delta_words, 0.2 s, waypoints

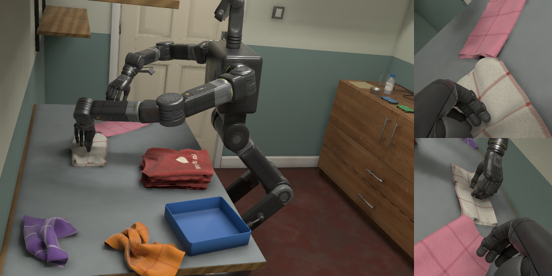R -301 696 1843, -6 99 -16, -37 -17 -91, 38, tips 15 20 124, 21 73 125, 4 73 126, -12 73 122, -27 75 109. L -361 769 1540, 0 100 1, 22 1 -98, 24, tips 16 -29 123, 21 -67 125, 4 -70 125, -12 -68 122, -28 -70 110. Base. Camera 784, 5 40 92, 99 -13 0

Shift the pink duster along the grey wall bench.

R right 0t500499500i500500500m500500500r500499500l500500500 L down 3 away 1 tipaway 0 close 16t501490498i500507498m500504499r500504500l501504500 B500500500
